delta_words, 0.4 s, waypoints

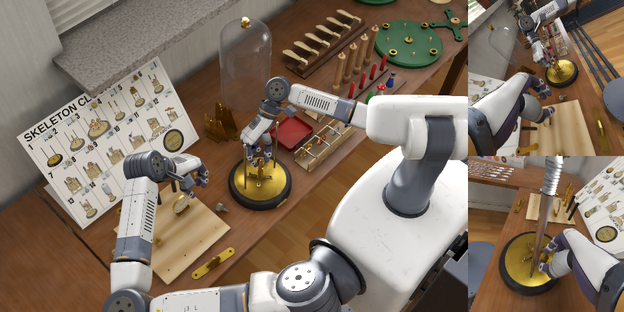R 51 1248 885, 19 91 -36, -90 1 -43, 10, tips 16 29 124, 15 64 125, 6 45 63, -10 42 56, -22 42 51. L -122 1118 710, 16 98 -9, -51 0 -86, 23, tips 15 -28 124, 24 -66 125, 7 -66 125, -10 -40 66, -21 -39 60. Base. Camera 1322, -2 81 59, 100 2 0

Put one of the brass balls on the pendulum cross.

R right 2 down 3 near 1 tipaway 0 close 10t501510497i501491498m500500500r500500500l500500500 L right 0 open 1t500500500i500500500m500500500r500500499l500500500
